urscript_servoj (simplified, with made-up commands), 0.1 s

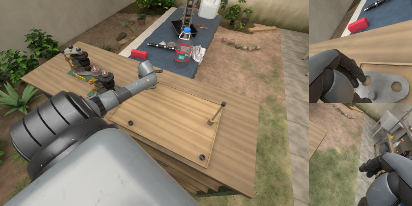R joints 5 135 -29 134 70 -17 62, 486 -381 332, 0 0 -100, 100 0 0, 96, tips 17 -13 122, 29 106 123, 6 107 125, -18 107 121. L joints 9 41 -12 76 8 -66 73, 545 547 63, -1 -1 -100, -49 -87 1, 30, tips 17 -23 123, 26 -70 125, 6 -70 124, -13 -40 66. Torso joints 815. Base. Head 43 54. Camera 104 50 720, 43 40 -81, 68 -73 0
right: servoj([0.0857, 2.3625, -0.4995, 2.3387, 1.2172, -0.2965, 1.0901])
right: rq_move(0)
right: set_thumb([0.017, -0.013, 0.122])
right: set_index([0.029, 0.106, 0.123])
right: set_middle([0.006, 0.107, 0.125])
right: set_ring([-0.018, 0.107, 0.121])
left: servoj([0.1491, 0.7216, -0.2061, 1.3290, 0.1367, -1.1550, 1.2727])
left: rq_move(175)
left: set_thumb([0.017, -0.023, 0.123])
left: set_index([0.026, -0.070, 0.125])
left: set_middle([0.006, -0.070, 0.124])
left: set_ring([-0.013, -0.040, 0.066])
set_torso([0.815])
set_base([0.000, 0.000, 0.0000])
set_head([0.7517, 0.9409])

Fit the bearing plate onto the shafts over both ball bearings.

left: servoj([0.1496, 0.7111, -0.2146, 1.3060, 0.1172, -1.1291, 1.2863])
left: set_thumb([0.017, -0.023, 0.124])
left: set_index([0.025, -0.070, 0.125])
left: set_middle([0.006, -0.070, 0.125])
left: set_ring([-0.013, -0.040, 0.067])
set_base([0.000, 0.000, -0.0003])
